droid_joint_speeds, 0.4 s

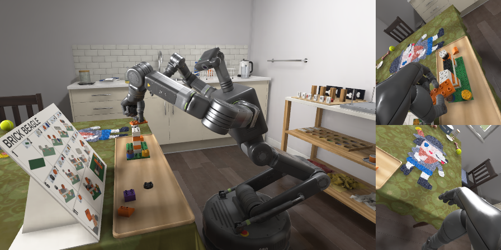R joints 146 62 -79 120 -87 98 -121, 474 -243 205, 0 0 -100, 100 0 0, 96, tips 15 -12 123, 21 106 124, 4 106 125, -13 107 122, -28 104 102. L joints 130 56 -80 82 118 -84 -31, 586 265 163, -1 0 -100, -43 90 0, 8, tips 18 -30 107, 18 -61 108, 6 -45 62, -10 -43 56, -22 -42 51. Torso joints 67. Base. Camera 507 1195 403, -13 -96 -27, -99 14 -2

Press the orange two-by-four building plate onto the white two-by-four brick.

[-0.01, 0.00, 0.00, 0.01, 0.00, 0.00, 0.00, 0.00, 0.000, 0.000, 0.000, 0.000, 0.000, 0.000, 0.000, 0.000, 0.000, 0.000, 0.000, 0.000, 0.000, 0.000, 0.000, -0.12, -0.38, -0.01, -0.28, 0.18, -0.09, -0.52, 1.00, 0.000, 0.000, 0.000, 0.000, 0.000, 0.000, 0.000, 0.000, 0.000, 0.000, 0.000, 0.000, 0.000, 0.000, 0.000, 0.002, 0.000, 0.000, 0.000]
